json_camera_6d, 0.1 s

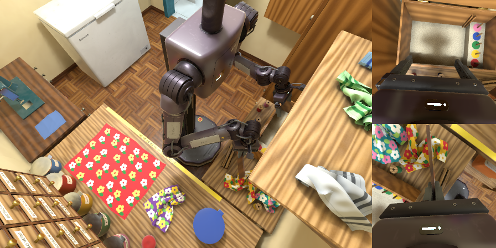R 280 159 887, 2 64 77, -100 -2 5, 5. L 532 -92 942, 42 64 65, -62 72 -31, 110. Base. Camera 1879, -4 -41 -91
{"right": {"position": [0.280, 0.159, 0.887], "rotation": [-0.049, 0.770, -0.636, -0.999, -0.024, 0.049], "gripper": 0.005}, "left": {"position": [0.532, -0.092, 0.942], "rotation": [0.662, 0.269, -0.699, -0.618, 0.724, -0.307], "gripper": 0.110}, "base": [0.000, 0.000, 0.000]}

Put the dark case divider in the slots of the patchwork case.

{"right": {"position": [0.294, 0.159, 0.874], "rotation": [0.085, 0.765, -0.639, -0.995, 0.103, -0.010], "gripper": 0.000}, "left": {"position": [0.532, -0.092, 0.942], "rotation": [0.662, 0.269, -0.699, -0.618, 0.724, -0.306], "gripper": 0.110}, "base": [0.000, 0.000, 0.000]}
